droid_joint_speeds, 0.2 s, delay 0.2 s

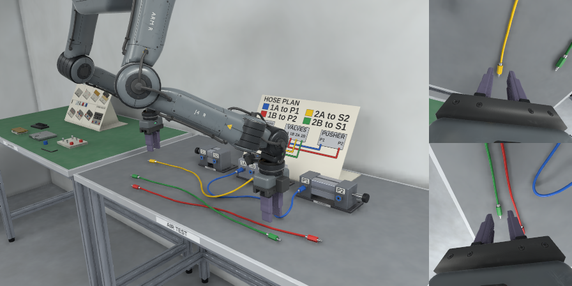R joints -27 -2 21 94 -18 -66 77, 214 -346 72, 1 0 -100, 99 17 1, 31. L joints -21 11 21 85 -40 -62 133, 240 409 72, 0 0 -100, -92 -39 0, 31. Torso joints 771. Base. Camera -451 -1077 591, 53 79 -30, 82 -57 -5

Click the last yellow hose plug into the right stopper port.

[0.00, 0.00, 0.00, 0.00, 0.00, 0.00, 0.00, 0.67, 0.01, 0.00, 0.00, -0.01, 0.00, 0.00, 0.00, 0.67, 0.000, 0.000, 0.000, 0.00]
